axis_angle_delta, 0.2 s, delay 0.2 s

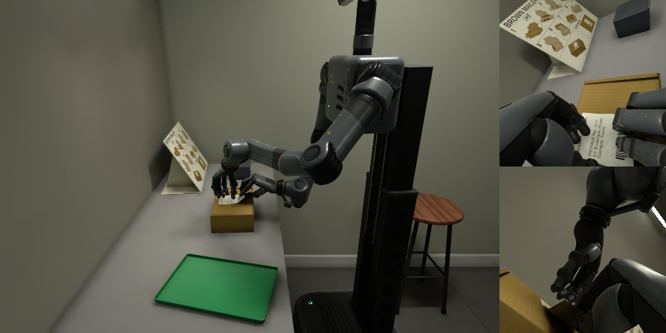R 470 -20 925, 80 -22 -57, 56 -9 82, 0, tips 16 38 123, 24 50 125, 6 52 123, -13 49 120. L 527 -2 935, -11 6 -99, -63 77 12, 31, tips 17 -23 124, 26 -71 124, 6 -71 125, -15 -71 121. Base. Camera 490 1115 1462, -4 -94 -35, -100 5 -2

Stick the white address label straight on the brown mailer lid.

right position: -0.1 0.0 0.0; rotation: 0.07 0.98 0.19 0.1; thumb: 0.2 1.0 -0.3; index: -0.1 -0.8 -0.3; middle: 0.0 -0.5 -0.2; ring: 0.0 0.0 0.0
left position: -0.5 -0.8 -1.9; rotation: -0.32 -0.93 0.18 0.1; gripper: 3.2; thumb: 0.0 0.0 0.0; index: 0.0 0.0 0.0; middle: 0.0 0.0 0.0; ring: 0.0 0.0 0.0
base: 0.0 0.0 0.0
